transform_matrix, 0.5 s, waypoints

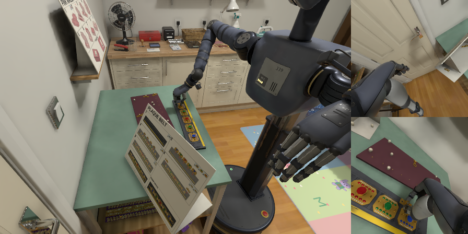R 331 -412 55, 1 0 -100, 99 -17 1, 3, tips 15 34 124, 16 58 125, 7 45 63, -10 43 56, -22 42 51. L 401 345 426, 0 0 -100, -100 0 0, 96, tips 15 12 123, 21 -106 124, 4 -106 125, -13 -107 122, -28 -104 102. Base. Camera 729 474 718, -31 -72 -62, -93 37 3
right matrix: 0.171 0.985 0.005 0.331 0.985 -0.171 -0.004 -0.412 -0.003 0.006 -1.000 0.055; gripper: 0.003; thumb: 0.015 0.034 0.124; index: 0.016 0.058 0.125; middle: 0.007 0.045 0.063; ring: -0.010 0.043 0.056; little: -0.022 0.042 0.051
left matrix: 0.000 -1.000 0.000 0.401 -1.000 0.000 0.000 0.345 0.000 0.000 -1.000 0.426; gripper: 0.096; thumb: 0.015 0.012 0.123; index: 0.021 -0.106 0.124; middle: 0.004 -0.106 0.125; ring: -0.013 -0.107 0.122; little: -0.028 -0.104 0.102
base: 0.000 0.000 0.000

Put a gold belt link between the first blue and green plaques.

right matrix: 0.140 0.990 -0.001 0.309 0.990 -0.140 0.000 -0.406 0.000 -0.001 -1.000 0.048; gripper: 0.000; thumb: 0.016 0.045 0.120; index: 0.018 0.046 0.121; little: -0.021 0.041 0.051
